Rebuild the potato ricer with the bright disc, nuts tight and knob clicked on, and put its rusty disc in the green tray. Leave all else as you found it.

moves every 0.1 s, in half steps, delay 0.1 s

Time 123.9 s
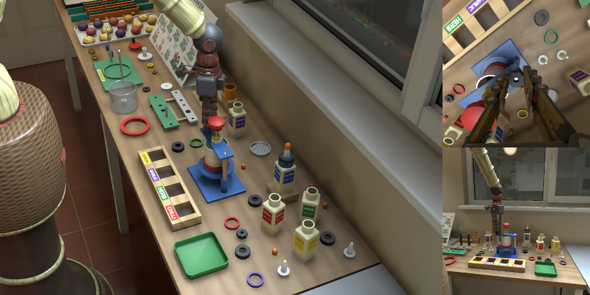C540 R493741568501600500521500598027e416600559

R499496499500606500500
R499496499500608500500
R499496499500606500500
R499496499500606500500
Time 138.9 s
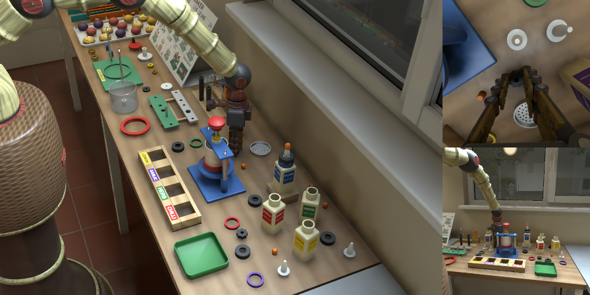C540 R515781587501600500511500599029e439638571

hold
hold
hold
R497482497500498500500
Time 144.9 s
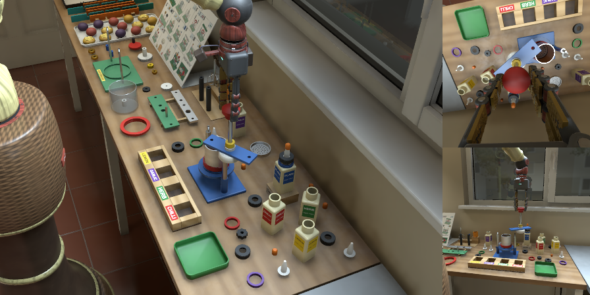C540 R509703527500600500466500594045e413593541

R508582477499484499500
R501594490
R497596500499498499500
R494598503
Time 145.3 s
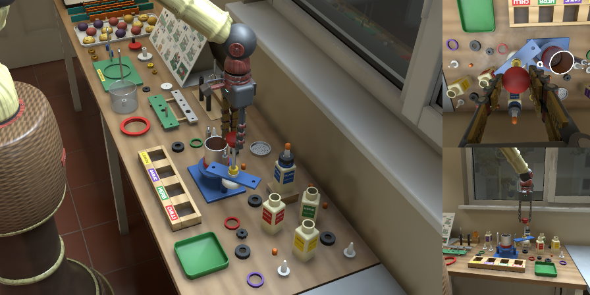C540 R511724524500600500459500591045e420602538

R494594503
R497578503
R497558503
R497534503
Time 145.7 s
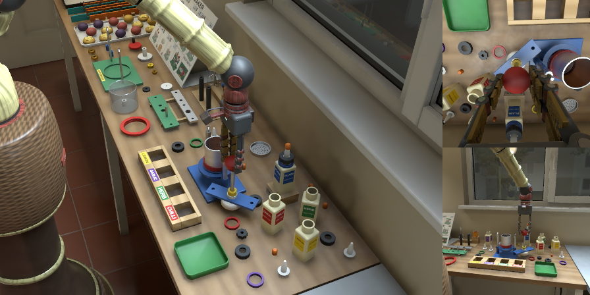C540 R511743524500600500459500591045e426611537

R496514501
R497500503
hold
hold
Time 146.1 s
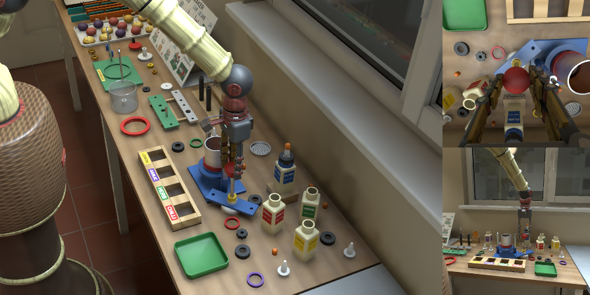C540 R511745524501600500459501591045e427612537

hold
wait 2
R496494504
hold
hold
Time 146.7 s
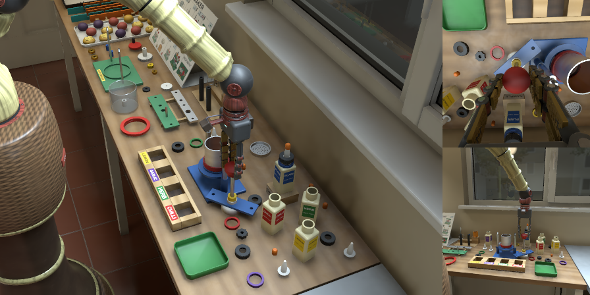C540 R511746524501600500459501591045e427612537

hold
R497496500500500500517
hold
hold
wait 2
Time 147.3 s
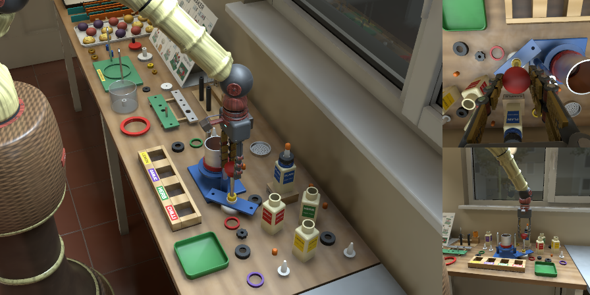C540 R511746524501600500459501591047e427612537

hold
hold
hold
R499494501
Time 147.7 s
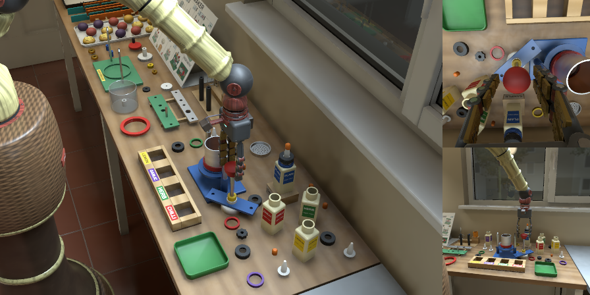C540 R511745524501600500459501591062e427612537

R499482501
R496468501
R494452503500502500500
R494446506500506500530
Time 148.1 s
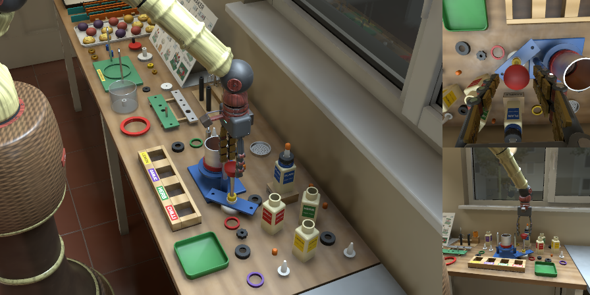C540 R511740524500600500460501592062e425609538

R493452516500518500500
R488468527500530500500
R488482533500536500500
R486490534500538500500
